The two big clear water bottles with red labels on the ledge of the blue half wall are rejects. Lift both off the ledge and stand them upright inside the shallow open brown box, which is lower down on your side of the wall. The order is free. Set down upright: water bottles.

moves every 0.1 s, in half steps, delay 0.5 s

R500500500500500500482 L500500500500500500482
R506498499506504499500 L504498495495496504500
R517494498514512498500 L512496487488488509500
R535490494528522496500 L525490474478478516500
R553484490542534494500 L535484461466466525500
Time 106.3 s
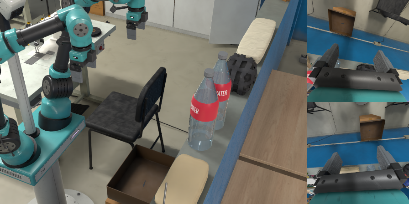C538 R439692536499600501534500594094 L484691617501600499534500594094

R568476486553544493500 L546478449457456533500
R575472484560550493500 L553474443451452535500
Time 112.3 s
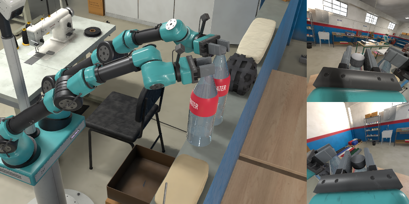C538 R553666516598483512512500401033 L566663542562475426423500436033

R480494510500492500500 L480494510500502500500
R460490520500488500500 L459488521500508500500
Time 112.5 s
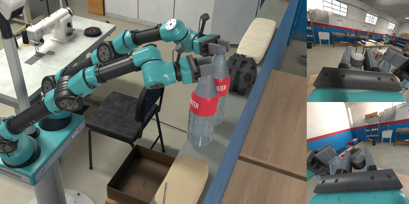C538 R553666516598483512512500401033 L566663542562474426423500436033

R440488533499482502500 L437486533502510501500
R419488541499476502500 L419486541502512501500
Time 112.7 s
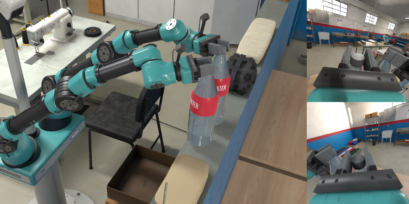C538 R553666516598483512512500401033 L566663542562474426423500436033

R407494547499474502500 L408492546501512498500
R404502548497476500500 L405500549501512498500
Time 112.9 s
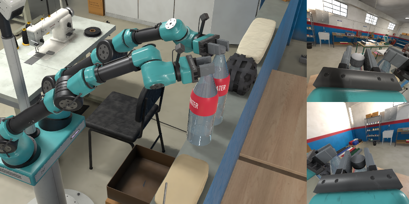C538 R552666516598482514514500401033 L565663542562474426423500436033

R403510549497476500500 L404506550501512498500
R405522546497478500500 L405518549501512498500
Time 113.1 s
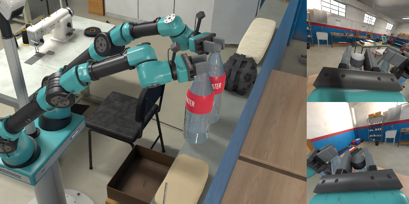C538 R547665519597482518518501402033 L560662545559474424421499439033

R409534547498480499500 L409530547501510498500
R417548543500482500500 L416546542500510500500
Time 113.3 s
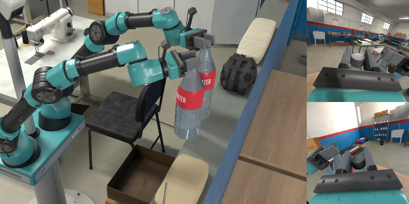C538 R538664523595482526527501404033 L550660549556474422419499442033

R424564538499484502500 L424562538500508500500
R436580532497486500500 L436578535501508498500
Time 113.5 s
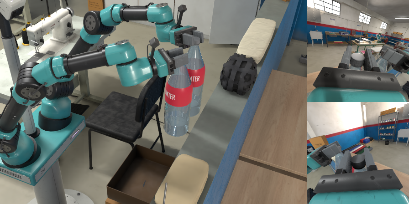C538 R527664528592482534535500406033 L540661555553474419416499445033

R448588526498490499500 L447586527
R462598521499492502500 L460596520500504500500
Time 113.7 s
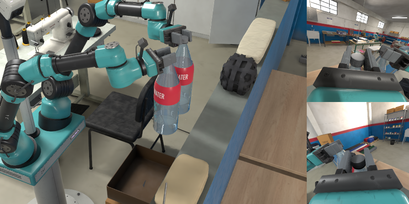C538 R517667533589482541542500409033 L530664560550474417415500448033

R467602517499494502500 L468600516500504500500
R476604515 L476602512
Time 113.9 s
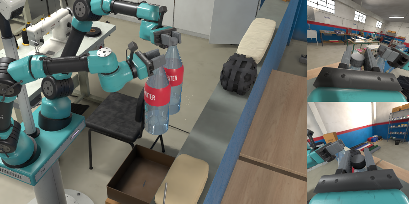C538 R508673537587482546547501412033 L521670564548474416413499451033

R481604508 L480604510
R487606508 L487606508
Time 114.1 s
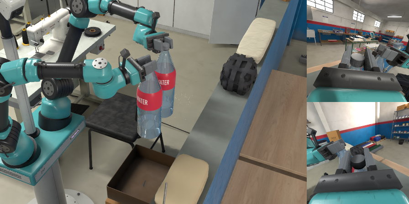C538 R502682540585482549550500414033 L514678568546474415412500452033

R490606507 L489606504
R492604504 L492606504
